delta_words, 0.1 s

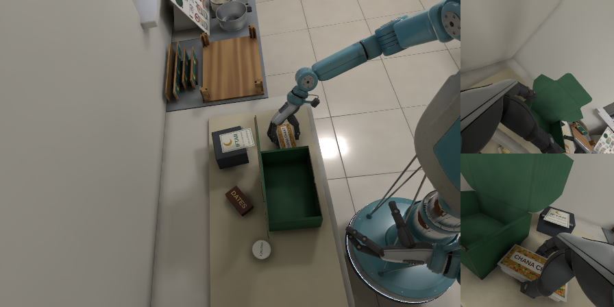R 48 966 607, 13 88 -45, -98 6 -16, 56, tips 15 12 125, 21 82 125, 4 82 125. L 219 773 238, -41 9 91, 87 -24 42, 96, tips 15 12 123, 21 -106 124, 4 -106 125. Base. Camera 1001, -14 85 50, 99 16 0

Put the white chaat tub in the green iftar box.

R right 0 close 6t500502500i500496500m500496500
